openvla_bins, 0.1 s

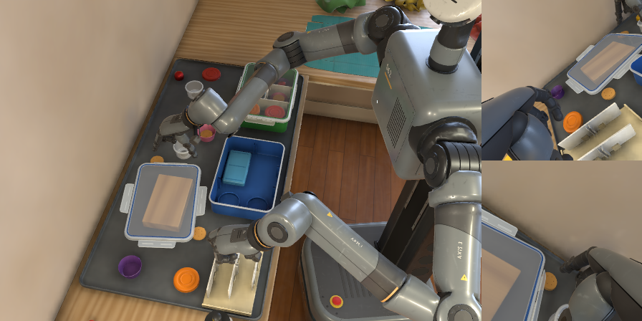R -189 -32 1379, -1 62 78, -95 -24 18, 70, tips 17 -13 122, 29 104 124, 6 44 75, -13 40 67. L -16 212 1085, -2 63 77, 98 16 -11, 30, tips 17 -15 108, 27 -78 109, 6 -44 75, -13 -41 66. Camera 1126, 0 -63 -78

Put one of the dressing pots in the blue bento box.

129 124 129 123 123 118 179 128 130 129 128 127 128 128 128 128 128 128 128 128 128 128 128 128 128 78 128 128 128 128 128 128 128 128 128 128 128 128
